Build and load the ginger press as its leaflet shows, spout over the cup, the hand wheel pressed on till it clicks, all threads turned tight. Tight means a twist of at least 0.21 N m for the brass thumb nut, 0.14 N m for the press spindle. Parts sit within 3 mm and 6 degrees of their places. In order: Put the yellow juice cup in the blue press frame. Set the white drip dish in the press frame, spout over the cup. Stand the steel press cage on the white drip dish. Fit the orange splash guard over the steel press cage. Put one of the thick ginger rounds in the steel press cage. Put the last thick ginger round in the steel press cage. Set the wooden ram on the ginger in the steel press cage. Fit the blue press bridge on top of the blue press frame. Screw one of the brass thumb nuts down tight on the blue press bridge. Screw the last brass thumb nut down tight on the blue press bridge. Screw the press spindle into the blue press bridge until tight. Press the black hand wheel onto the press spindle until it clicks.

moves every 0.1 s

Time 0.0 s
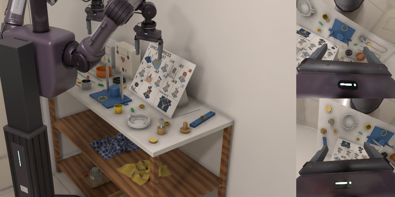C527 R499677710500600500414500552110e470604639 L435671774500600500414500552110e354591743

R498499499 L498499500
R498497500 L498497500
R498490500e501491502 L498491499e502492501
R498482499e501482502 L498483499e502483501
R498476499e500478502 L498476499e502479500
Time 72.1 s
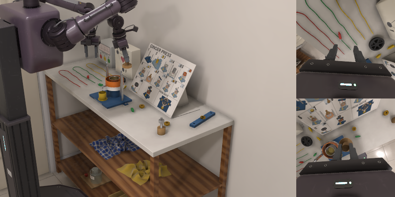C527 R471701761524597506523500403021e472606691 L412729851500600500598500482048e347629832

R463494538e475489546
R464504537e477499546
R469520531e483513543
R476533524e487522538
R485537514
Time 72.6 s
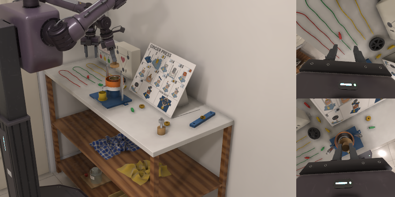C527 R452710781523597505523500403021e461607714 L412729852500600500598500482048e347629832

R493533506e499526518
R497525501e502522511
R499517499
R499508498500500500500
hold
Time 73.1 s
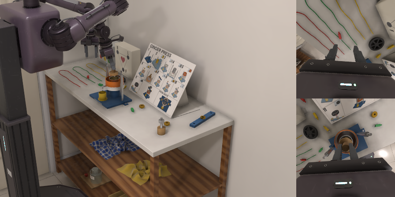C527 R451720782523597505523500403021e461616719 L412729851500600500598500482048e347629832

R500499499
hold
hold
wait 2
R500499498
R500499497
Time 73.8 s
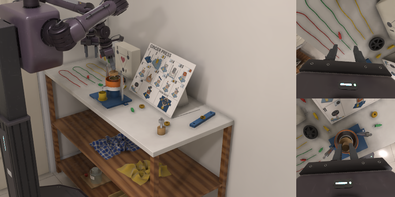C527 R451720782523597505523500403021e461616719 L412729851500600500598500482048e347629832

R501499497
hold
hold
hold
R500505499
R500511499
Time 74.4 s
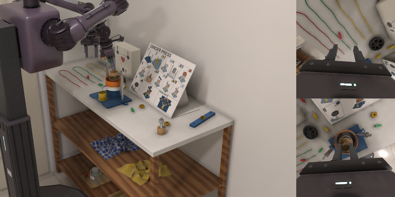C527 R452721782523597505523500403021e462616719 L412729851500600500598500482048e347629832

R500513499
R500511499
R500510499
R500510498
R499512498
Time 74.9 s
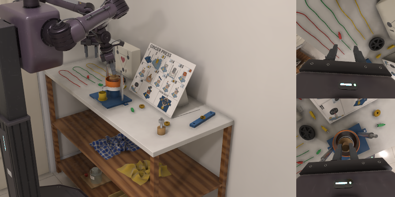C527 R452728782523597505523500403021e462621721 L412729852500600500598500482048e347629832

R499513499
R500509499
hold
hold
R500500498500500500516
hold
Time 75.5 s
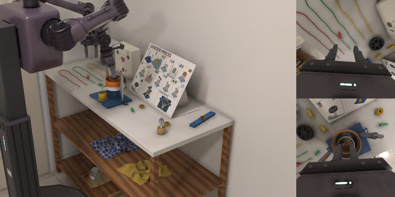C527 R452732782523597506523500403021e462623722 L412729851500600500598500482048e347629832

hold
hold
hold
hold
R500496498
R500484498
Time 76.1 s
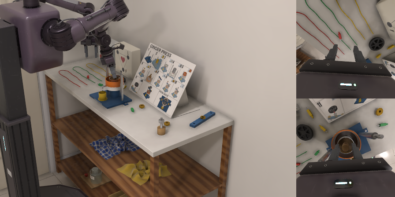C527 R452731782523597505523500403037e462623722 L412729851500600500598500482048e347629832

R501471497500500500512
R506460494e502476487
R513457489501498499500e505473480
R525465480501497499500e512477470
R536478472500496499500
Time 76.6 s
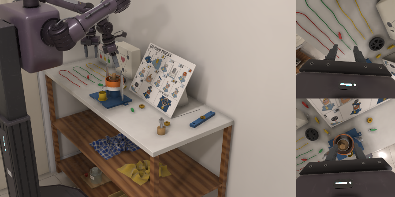C527 R458712778524597507525501403049e465610711 L412729852500600500598500482048e347629832

R542492468500495498500
R544503467501494498500
R543509467501494498500
R542512468500495498500
R541514468500495498500e518521462
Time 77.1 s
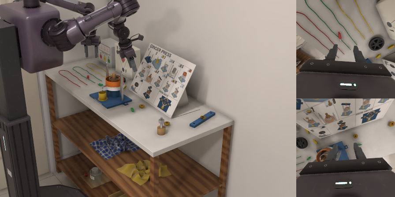C527 R482714760526596510535500406049e475610689 L412729851500600500598500482048e347629832

R540515468501494498500e520534455
R541516466501494498500e515533454
R542516465501494497500e509530456
R540516466501494497500e504525461
R538516466501493497500e500523462
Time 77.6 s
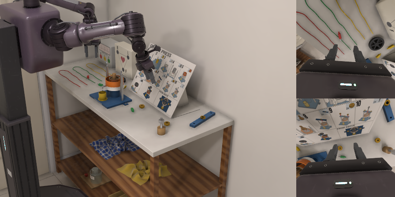C527 R505723742529595515545500411049e481626664 L413729851500600500598500482048e347629832

R538516467502492497500
R538517467502493498500e495518468
R537518466502492498500e495518474
R537519467502492497500
R538519469502492497500
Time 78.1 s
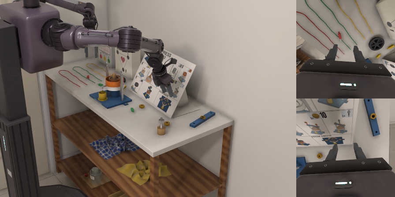C527 R526733724530593522558501418049e478636646 L412729851500600500598500482048e347629832

R540519471502492497500e498514492
R542519475502492497500e501515501 Le504502500
R543520479502492497500
R545520487502491497500
R546520492502492498500
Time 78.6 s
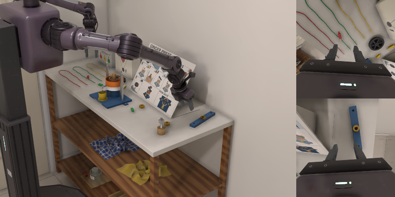C527 R550745711530590530570500429049e479643648 L413729851500600500598500482048e347630832

R540516497502493498500
R531512499501495498500
R515505500501497499500
R503500501
R498498500
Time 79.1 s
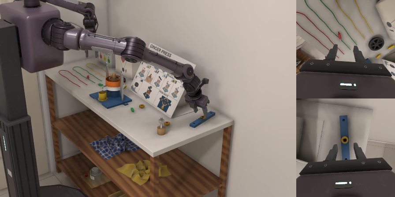C527 R564751710529589535576501435049e481650660 L413729851500600500598500482048e347630832

hold
hold
hold
hold
hold
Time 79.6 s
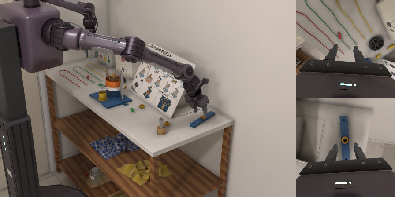C527 R564751710529589535576501435049e481650660 L413729851500600500598500482048e347630832

R497498501
R497498501
hold
hold
R495511497500501499500
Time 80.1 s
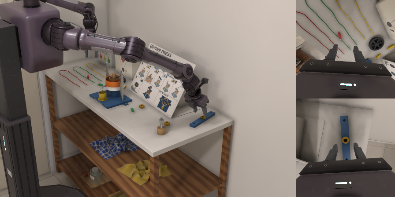C527 R564751710529589535576501435049e481650660 L413729851500600500598500482048e347630832

R493523495499502499500
R494526496
R498521500
R499511500
R498502500
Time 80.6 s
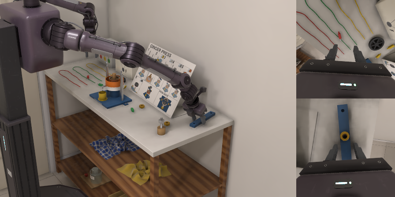C527 R563763709530589533574500433049e480657664 L413729851500600500598500482048e347630832

hold
R498498499500500500460
R498498499500500500460
R498498500500500500460
R499498500500500500460
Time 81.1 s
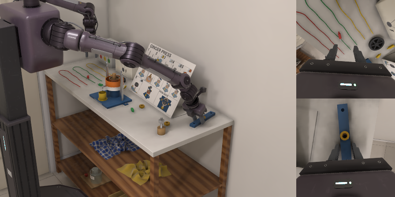C527 R562762709530589533574500433031e481657663 L413729851500600500598500482048e347630832

R498499500500500500470
hold
hold
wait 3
R498481500
R498462500
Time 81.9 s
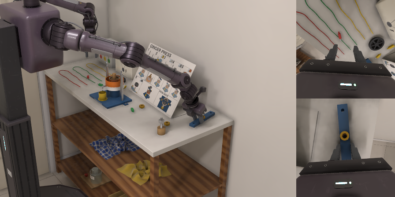C527 R562760709530589533574500433030e481655662 L413729851500600500598500482048e347630832

R499449500
R496445500501499499500
R495442501501498499500
R494443502500497500500
R493444503500496500500e496475490
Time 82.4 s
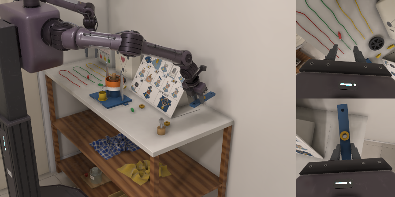C527 R561731709530589534576499435030e479639649 L412729851500600500598500482048e347630832

R491444504500495500500 Le504499499
R488445504500494500500
R484445505500492500500
R478448507500488500500
R471452510501484500500
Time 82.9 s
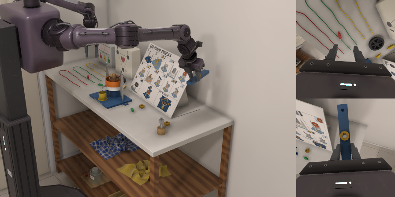C527 R554703712524589538585499447030e476628642 L413729851500600500598500482048e347629832

R461463514501479500500
R453474517500474500500
R449484521500473500500
R448492524500475500500
R448498526500477500500
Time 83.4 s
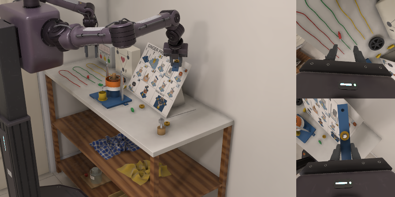C527 R529691722506589544599499489030e473626637 L413729851500600500598500482048e347629832

R449502528500480500500e502495506
R451505530501483500500e504495511
R453506531501485501500e506495515
R455509531500486501500e507494516
R456511531500488500500
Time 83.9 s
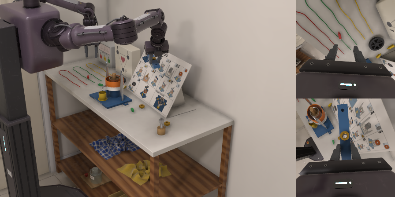C527 R504695738491590544598500522030e474624641 L413729851500600500598500482048e347629832

R456512532501489500500
R457511532501489500500
R458512531500489500500
R458512532501490500500
R457513532501490501500e507497537
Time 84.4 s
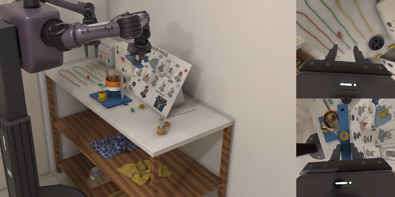C527 R481702756482590541591500541030e479623655 L412729851500600500598500482048e347629831

R458513531501490500500
R459514531500491500500
R460514530500492500500
R466511526501493500500
R473508520501495500500
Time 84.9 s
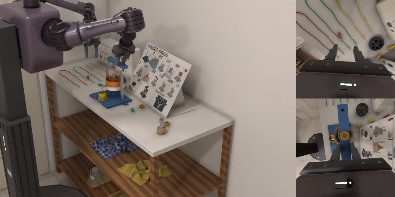C527 R459710774476590537583500556030e481623676 L412729852500600500598500482048e347629832

R485504510
hold
R500498498
hold
hold
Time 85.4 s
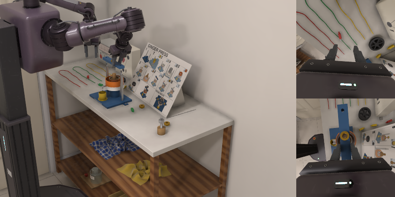C527 R455712777475590537582500557030e481624680 L412729851500600500598500482048e347629832

hold
hold
hold
R501499497
hold
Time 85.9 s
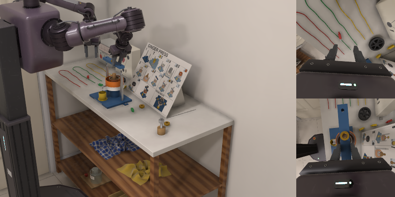C527 R456712777475590537582500557030e481624679 L412729851500600500598500482048e347629832

R501499497
R500499498
hold
hold
R499504498501499501500
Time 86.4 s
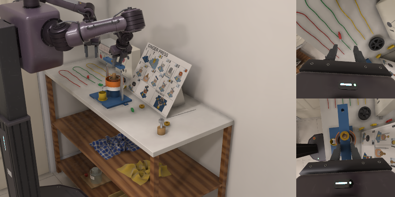C527 R456712776475589537582500558030e481624679 L412729851500600500598500482048e347629832

R499509498
R500511498
R500508499
R499504499
hold
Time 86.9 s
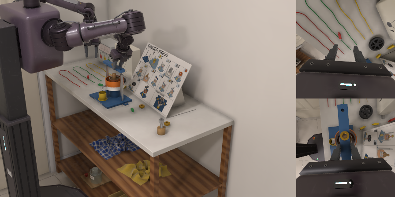C527 R456717776474589537581500558030e482627680 L412729851500600500598500482048e347629832

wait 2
R500498498500500500500
R500501498
R499506499
R499509499
R500509499
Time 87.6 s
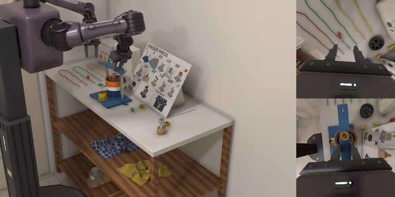C527 R456719776474589536581500558030e482628681 L412729851500600500598500482048e347629832

R500507499500500500515
hold
R499500498
hold
hold
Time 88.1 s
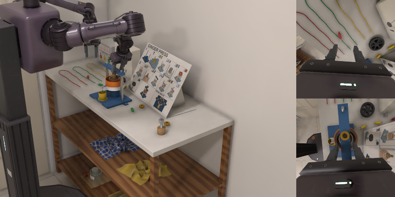C527 R456721776474589536581500558044e482629681 L412729851500600500598500482048e347629832

hold
R500493499
R500481499
R504475494499502499500e498485494
R511478485497505498500e498484489
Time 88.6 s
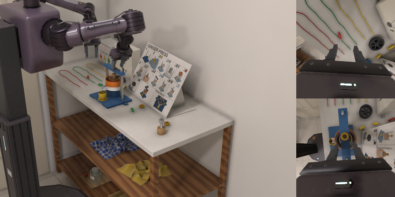C527 R457715775475590536582500557045e481625679 L412729851500600500598500482048e347629832

R521486475495509496500
R530495466492514495500
R534506463489517495500
R534518464487519495500
R531530471487519496500
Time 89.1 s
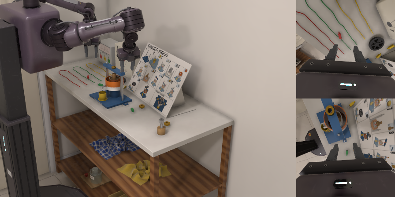C527 R472715758491596525594500533045e481622670 L412729851500600500598500482048e347629832

R527538479488517497500
R524542487489515497500e502513526
R522545491490513498500e501516530
R520545493492512499500e500522530
R518545494493511499500e498524530
